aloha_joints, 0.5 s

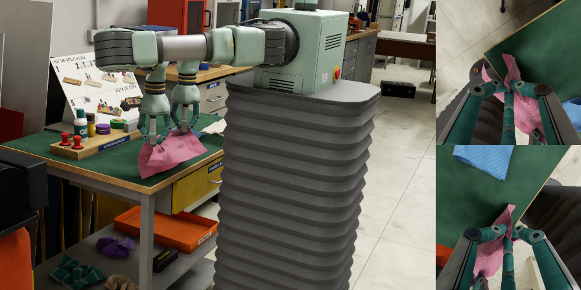R joints 79 6 -93 110 -137 109 69, 364 54 909, 0 0 -100, -100 0 0, 3, tips 0 -12 145, 2 3 143, -12 6 144. L joints 88 52 -105 132 -131 94 53, 363 227 909, 0 0 -100, 100 0 0, 4, tips 0 11 145, 5 -4 142, -12 -5 143. Torso joints 404. Base. Camera -470 1428 1382, 44 -85 -31, -88 -48 6
[1.529, 0.915, -1.835, 2.296, -2.284, 1.635, 0.917, 0.03, 0.000, 0.011, 0.145, 0.005, -0.004, 0.142, -0.012, -0.005, 0.143, 1.376, 0.102, -1.628, 1.914, -2.393, 1.902, 1.206, 0.02, 0.000, -0.012, 0.145, 0.002, 0.003, 0.143, -0.012, 0.006, 0.144, 0.404, 0.000, 0.000, 0.000]

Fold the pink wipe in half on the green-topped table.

[1.475, 0.875, -1.843, 2.156, -2.290, 1.574, 0.856, 0.00, 0.000, -0.004, 0.136, -0.009, 0.005, 0.132, 0.005, 0.003, 0.133, 1.341, 0.107, -1.658, 1.787, -2.400, 1.833, 1.118, 0.01, 0.000, 0.003, 0.136, -0.014, -0.008, 0.130, 0.007, -0.004, 0.132, 0.404, 0.000, 0.000, 0.000]
